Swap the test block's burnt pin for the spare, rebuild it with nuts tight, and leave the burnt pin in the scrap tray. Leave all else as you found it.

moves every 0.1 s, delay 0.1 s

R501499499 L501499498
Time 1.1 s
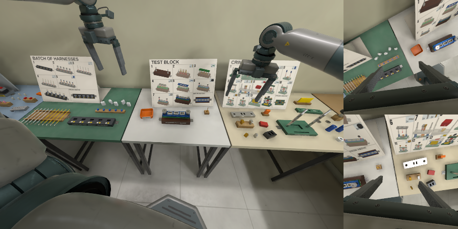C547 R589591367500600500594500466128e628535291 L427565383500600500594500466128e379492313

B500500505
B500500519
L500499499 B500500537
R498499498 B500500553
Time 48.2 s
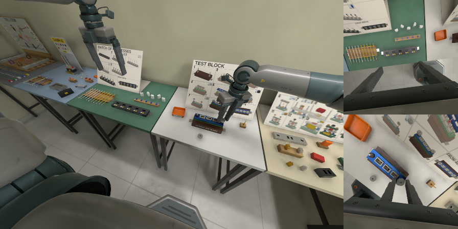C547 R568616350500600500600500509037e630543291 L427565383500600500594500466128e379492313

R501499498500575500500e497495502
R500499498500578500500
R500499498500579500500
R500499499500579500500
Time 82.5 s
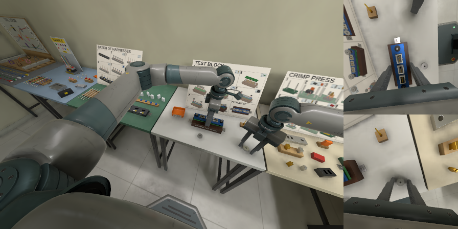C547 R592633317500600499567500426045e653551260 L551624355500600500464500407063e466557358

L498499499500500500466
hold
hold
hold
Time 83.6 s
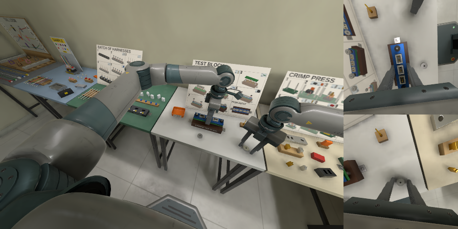C547 R592632317500600499567500425045e653551260 L551622355500600500464500407040e466556358

R498467499500516500500 L498463499
R496459502500522499500 L493464499
R492456506500526499483 L485469498
R483459515500529499500 L471476498
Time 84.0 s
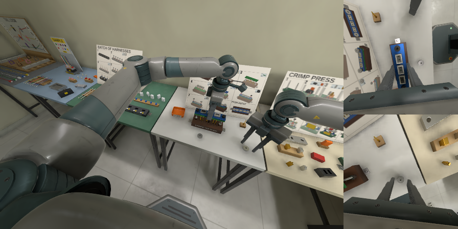C547 R591623317500600500553500415045e653546260 L550612355500600500464500407040e465550359

R475466523500530500500 L456485497
R464477534500531500500 L442493497
R455486543500531500500e465488552 L432499496
R449493549500531500500 L427502495
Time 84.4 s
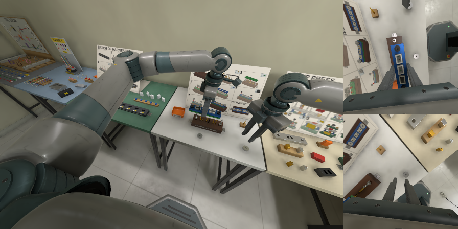C547 R584613325500600500524500403028e646541271 L538607355500600500464501407040e450549360

R445496552500531500500 L424504494
R445498552501530500500 L425504494e428505495
R446499551501529499500 L427505494e430504492
R452499545501526499500 L435504495e437503490
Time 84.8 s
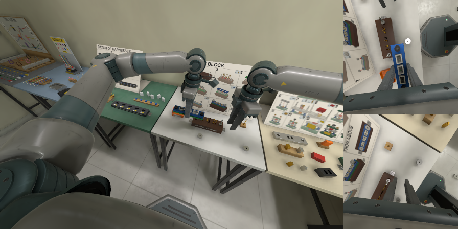C547 R569612340500600499491499400028e632539288 L516609353501600500464501407040e428551359

R459500538501522500500 L445504495e447503489
R470500528501516500500 L459502496
R480500520502511500500 L473501496
R489499511501507500500 L485499497
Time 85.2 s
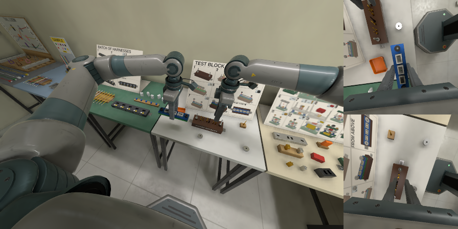C547 R557613352500600499469499405028e620539298 L500610352501600500464500407040e414552356

L493499498
hold
hold
hold
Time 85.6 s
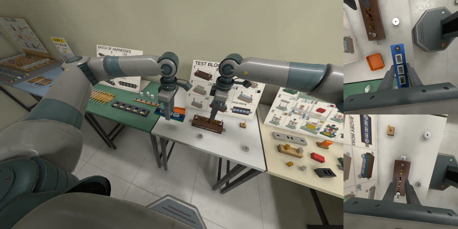C547 R554612354500600500464500407028e619539299 L497611352500600500464500407040e412552355

hold
hold
L501498499
hold
L502498499
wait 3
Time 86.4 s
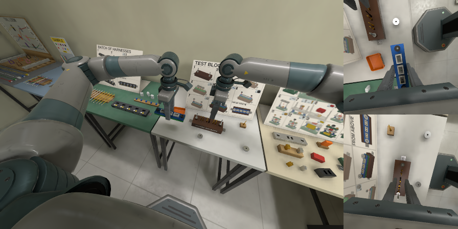C547 R554612354500600500464500407028e619539299 L497610352500600500464500407040e413552355

hold
R500502499501500500492 L500499498
R500506499
R500513498
R500518498
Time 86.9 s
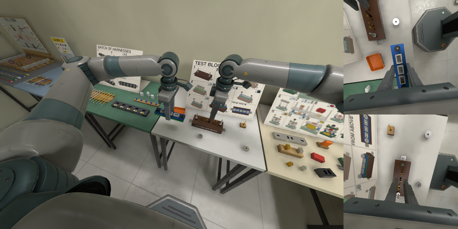C547 R554614354500600500464500407020e619540299 L497611352500600500464500407040e413552355

R500520499
R500519499
R500515499
R500511499
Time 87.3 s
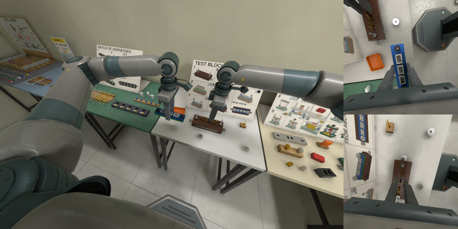C547 R554620354500600500464500407020e619544299 L497611352500600500464500407040e413552355

hold
hold
hold
R501499499500500500480
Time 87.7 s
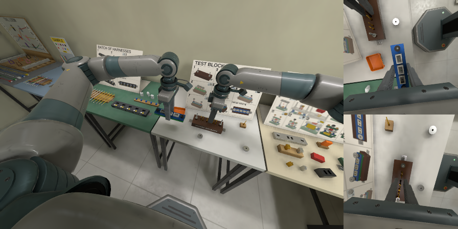C547 R554622354500600500464500407020e619545299 L497611352500600500464500407040e413552355

hold
hold
R500499498
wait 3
R500495499
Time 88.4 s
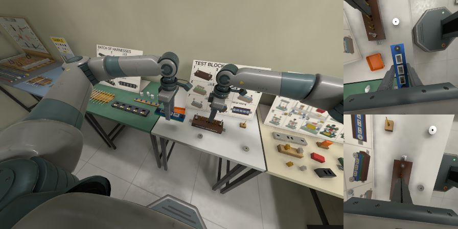C547 R554622354500600500464500407001e619545299 L497611352500600500464500407040e413552355

R500490499
R500479499
R500470499
R500463500
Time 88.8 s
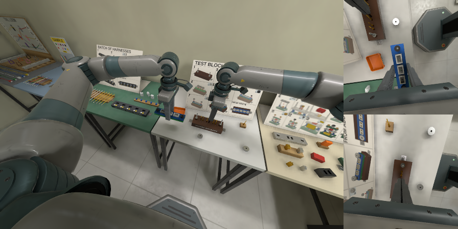C547 R554617354500600500464500407001e619542299 L497611352500600500464500407040e413552355

R497462501500500502500
R490465506502500506500
R481472513504501510500
R467481523507501517500
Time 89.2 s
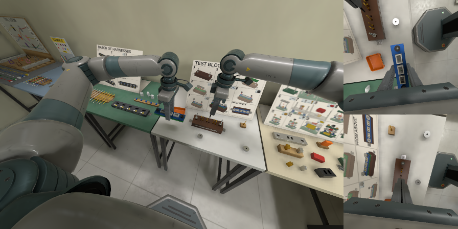C547 R552607356496600502464500407001e619538299 L497611352500600500464500407040e413552355

R456490532509502522500
R447498537511502526500
R444503538512503528500e496537506
R444508536511503527500
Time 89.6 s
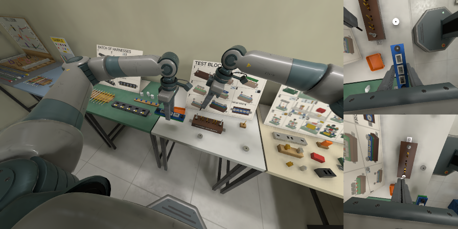C547 R537605366472595511462500407001e618545300 L497611352500600500464500407040e413552355

R446512532511502525500
R448516528510501522500
R451520522508501518500
R458520517507501515500
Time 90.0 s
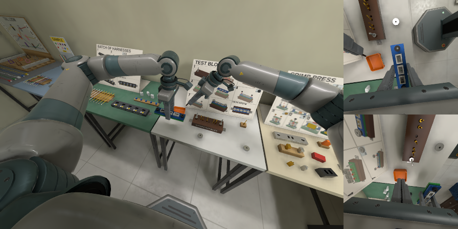C547 R521609376451585520461500408001e615556302 L497610352500600500464500407040e413551355

R465519513506501512500
R474514509505500509500
R482510506503500506500
R490505503502500504500
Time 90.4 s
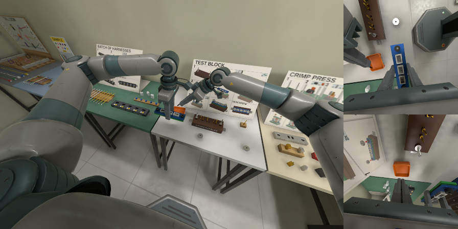C547 R512614379442578525461500408001e612565303 L497610352500600500464500407040e413551355

hold
hold
hold
hold
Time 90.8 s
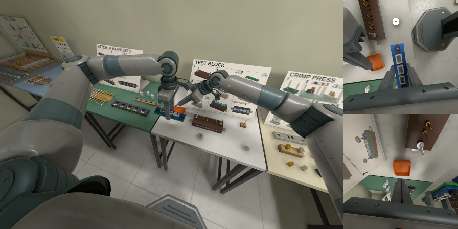C547 R511615380441577525461500408001e611566303 L497610352500600500464500407040e413551355

R500501499
R500505499
R500511499
R500516498
R501521498
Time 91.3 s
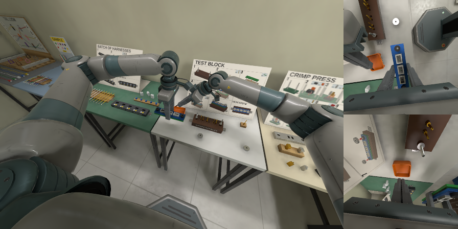C547 R511617380441577525461500408001e611568303 L497610352500600500464500407040e413551355

R501522498
R501521499
R500518499
R500513499
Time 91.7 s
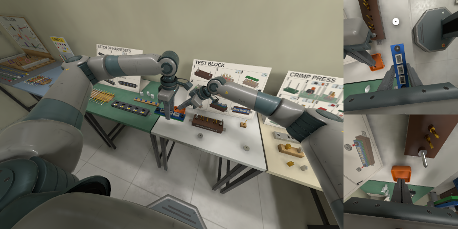C547 R511624380441577525461500408001e611572303 L497610352500600500464500407040e413551355

R500508499500500500516
hold
hold
hold
